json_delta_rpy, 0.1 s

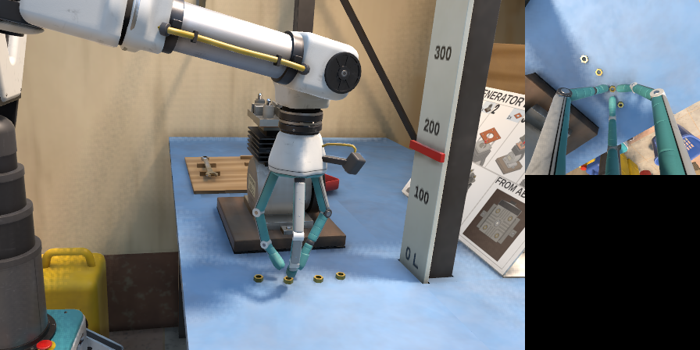R 577 -412 790, 0 0 -100, -90 -44 0, 18, tips 0 -16 200, 13 8 199, -13 8 200. Camera 443 -1052 1121, 13 95 -29, 99 -12 5

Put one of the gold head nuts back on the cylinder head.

{"arm": {"position": {"x": 0.3, "y": 0.4, "z": -2.1}, "rotation": {"roll": 0.1, "pitch": 0.0, "yaw": -1.9}, "grip": 0.11}}
